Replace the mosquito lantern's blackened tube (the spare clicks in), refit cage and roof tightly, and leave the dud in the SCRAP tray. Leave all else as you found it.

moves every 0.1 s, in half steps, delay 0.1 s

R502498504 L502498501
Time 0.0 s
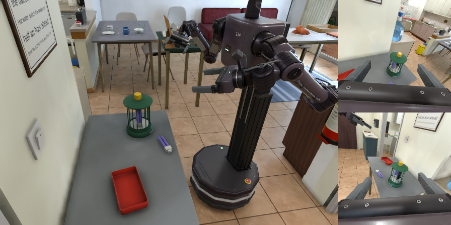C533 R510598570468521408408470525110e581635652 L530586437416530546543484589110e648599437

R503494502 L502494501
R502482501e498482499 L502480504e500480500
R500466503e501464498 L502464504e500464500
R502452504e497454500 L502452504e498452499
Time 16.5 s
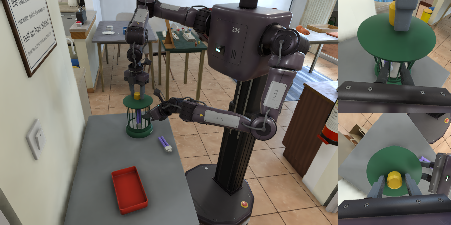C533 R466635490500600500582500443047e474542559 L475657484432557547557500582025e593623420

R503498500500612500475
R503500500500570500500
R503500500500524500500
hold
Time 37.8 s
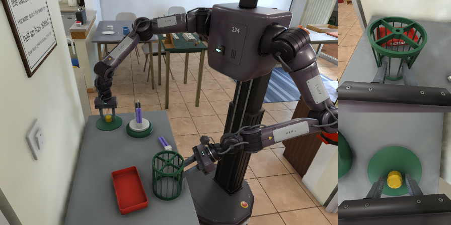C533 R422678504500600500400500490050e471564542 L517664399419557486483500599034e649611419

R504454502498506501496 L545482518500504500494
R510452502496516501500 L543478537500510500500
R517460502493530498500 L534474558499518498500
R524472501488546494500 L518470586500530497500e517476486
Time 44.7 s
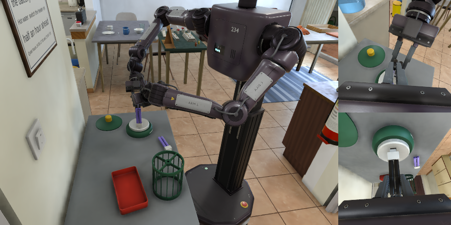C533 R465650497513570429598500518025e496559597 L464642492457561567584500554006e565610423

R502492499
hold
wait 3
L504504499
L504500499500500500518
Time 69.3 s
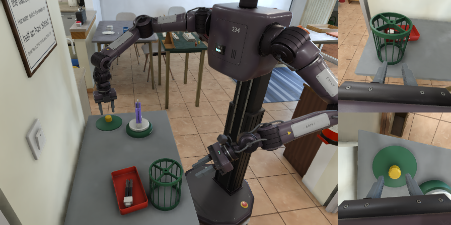C533 R422668504500600500590500544050e471564548 L529659394419557487484500599034e659600415

L500498487
hold
hold
hold
hold
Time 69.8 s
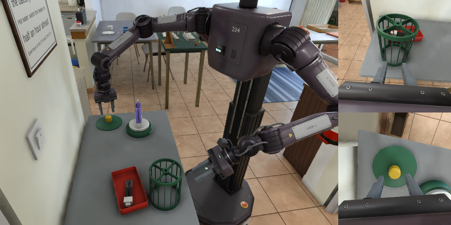C533 R422668504500600500590500544050e471564548 L529659390419557487483500599034e658600413

L500500503
hold
L501500502498500501500
hold
hold
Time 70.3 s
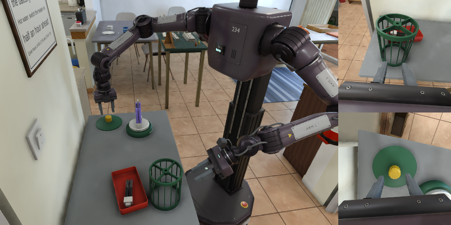C533 R422668504500600500590500544050e471564548 L528660390419557486483500599034e658600414

hold
R501502502 L498500501
R501506502 L493500501
R503514500 L485502497
R503522500 L479506496
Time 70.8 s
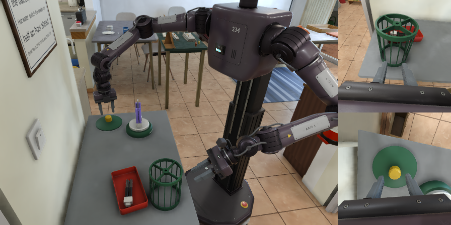C533 R422669504500600500590500544050e471565547 L527660390419557486484500599034e656602413

R503526500 L473508496
R503528500 L471508495
R503528500 L471508495
R501526502 L472508497
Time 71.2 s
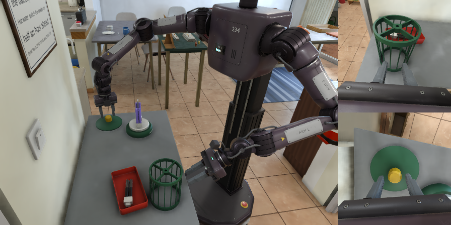C533 R422676504500600500590500544050e472569544 L521662389419557486483500599034e650606412

R501518502 L473506496
R503510500 L475506497
R503504500 L482504497
L490504498
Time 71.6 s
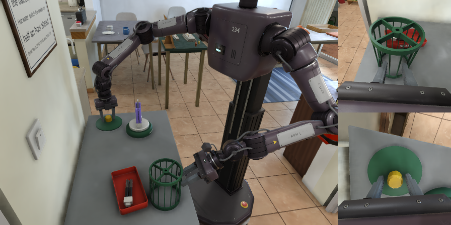C533 R422679503500600500590500544050e472571543 L514664388419557486484500599034e645610412

L497500500
hold
R503496500500502500472 L501498502500500500481
hold
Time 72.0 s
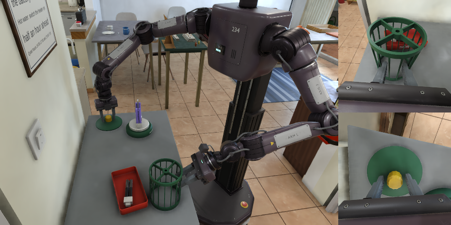C533 R422680503500600500590500544050e472571543 L513664388419557486484500599034e644610412

hold
hold
hold
hold
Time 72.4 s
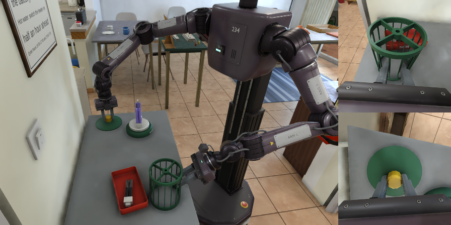C533 R422679503500600500590500544032e472571543 L513664388419557486484500599025e644610412

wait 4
R503498503 L503498500
hold
hold
hold
R503492500 L503488500
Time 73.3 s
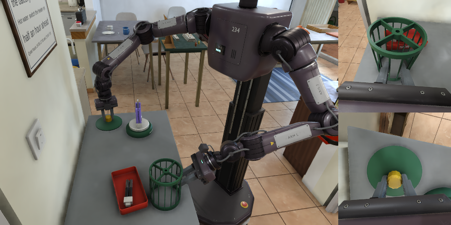C533 R422679504500600500590500544032e472571543 L513664388419557486484500599025e644610412

R503482500 L503476500e499502498
R504466502498498501500 L503460500
R505452503498494501500 L501446502
R507438502500488500500e496460514 L503434500
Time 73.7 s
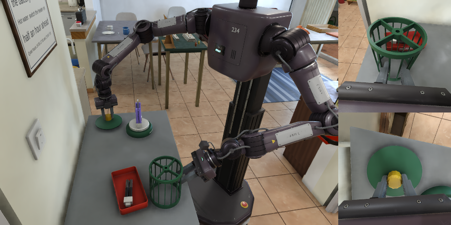C533 R422675504500600500590500545032e472567547 L513658388419557486483500599025e645609410

R510428502502482499500 L501430502
R514422502500472500500 L501434504
R517418502500464500500 L501442507e496494485
R517414505500462500500 L499456508500502500500e491500489
